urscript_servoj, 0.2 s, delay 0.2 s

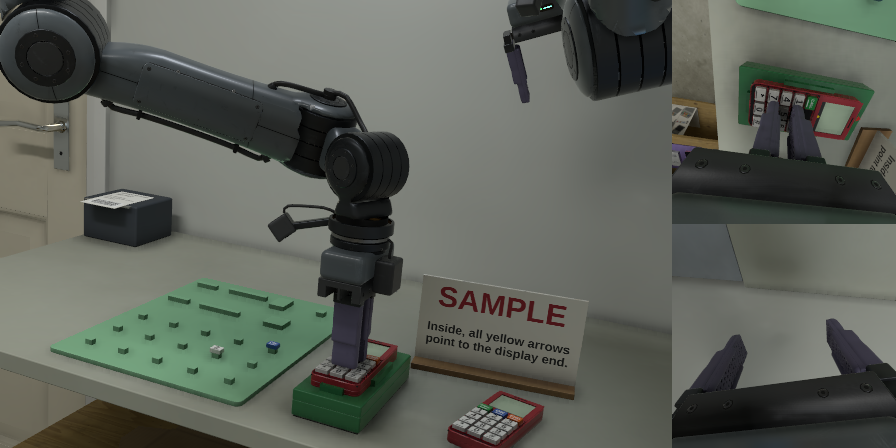R joints 30 8 -24 93 -13 -108 22, 595 -187 364, 30 -30 -91, -11 93 -34, 94. L joints 12 5 -59 79 -54 -74 21, 254 -48 64, 0 0 -100, 100 0 0, 15. Torso joints 786. Base. Camera -502 -337 406, 90 38 -24, 40 -91 8
servoj([0.5298, 0.1423, -0.4121, 1.6166, -0.2278, -1.8764, 0.3826]) # right
rq_move(0) # right
servoj([0.2014, 0.0817, -1.0290, 1.3709, -0.9392, -1.2984, 0.3657]) # left
rq_move(215) # left
set_torso([0.786])
set_base([0.000, 0.000, 0.0000])

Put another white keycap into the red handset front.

servoj([0.1951, 0.0794, -1.0133, 1.3794, -0.9547, -1.3102, 0.3674]) # left
rq_move(214) # left
set_base([0.000, 0.000, -0.0002])
